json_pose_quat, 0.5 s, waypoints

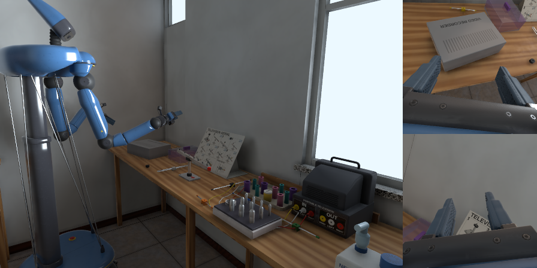R 662 -373 379, 98 7 16, -4 -80 60, 52. L 503 215 284, 67 -46 -57, -57 -82 0, 94. Base. Camera -625 -1665 578, 76 63 -18, 64 -77 1
{"right": {"position": [0.662, -0.373, 0.379], "rotation": [0.218, 0.606, 0.227, 0.730], "gripper": 0.052}, "left": {"position": [0.503, 0.215, 0.284], "rotation": [0.138, 0.848, -0.262, 0.440], "gripper": 0.094}, "base": [0.000, 0.000, 0.000]}

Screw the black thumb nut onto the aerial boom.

{"right": {"position": [0.666, -0.277, 0.277], "rotation": [0.148, 0.661, 0.446, 0.584]}, "left": {"position": [0.502, 0.215, 0.285], "rotation": [0.134, 0.848, -0.265, 0.440]}, "base": [-0.001, 0.000, 0.000]}
